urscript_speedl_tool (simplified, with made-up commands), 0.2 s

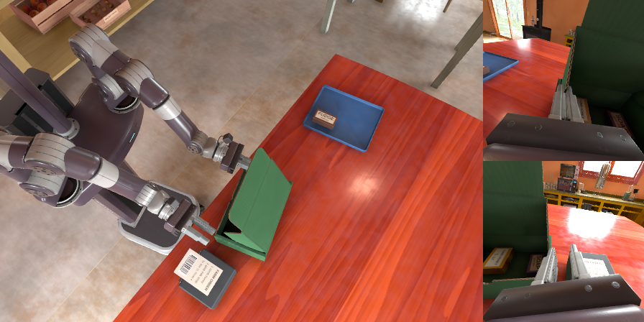R -129 946 203, 82 27 -51, -43 -30 -85, 27. L 27 977 431, 91 22 -34, -35 -1 -94, 2. Base. Camera 1122, -3 90 43, 100 3 0

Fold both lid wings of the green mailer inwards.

right: speedl(in_tool([0.057, 0.112, 0.037, -0.22, -0.26, -0.57]), a=5)
right: rq_move(160)
left: speedl(in_tool([-0.001, -0.002, 0.003, -0.01, 0.01, 0.02]), a=5)
left: rq_move(255)
set_base([0.000, 0.000, 0.00])
